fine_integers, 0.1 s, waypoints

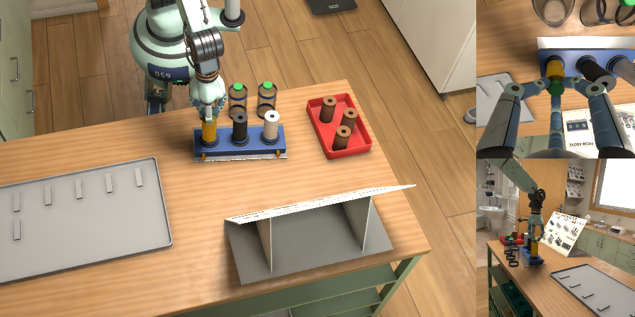R 404 199 155, 2 0 -100, 35 94 1, 23, tips 0 -18 147, 17 10 147, -18 11 147. Base. Camera 1308 361 1276, -56 -5 -83, -10 99 1
40367,19875,15514,5608,30677,110,2349,0,-1846,14679,1687,997,14712,-1805,1108,14690,0,0,0

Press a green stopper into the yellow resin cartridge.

40358,19881,15510,5609,30678,116,819,0,-1309,14486,918,679,14408,-1094,734,14391,-40,45,0
